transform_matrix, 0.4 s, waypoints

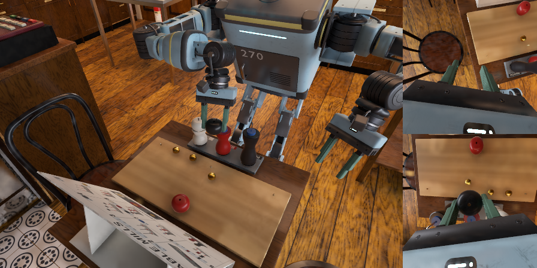R 511 4 947, 33 9 -94, 26 -97 0, 52. L 504 337 946, 43 -21 -88, -43 -90 0, 50. Base. Camera 1007 301 1430, -61 -43 -66, -54 84 -5
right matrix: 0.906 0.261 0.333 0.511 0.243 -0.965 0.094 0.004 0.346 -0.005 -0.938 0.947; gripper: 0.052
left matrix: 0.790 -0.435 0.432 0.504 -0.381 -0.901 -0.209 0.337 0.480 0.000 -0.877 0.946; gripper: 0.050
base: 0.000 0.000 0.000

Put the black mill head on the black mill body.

right matrix: 0.907 0.262 0.331 0.447 0.244 -0.965 0.095 0.096 0.345 -0.005 -0.939 0.985; gripper: 0.042
left matrix: 0.790 -0.435 0.432 0.503 -0.381 -0.901 -0.209 0.337 0.480 0.000 -0.877 0.946
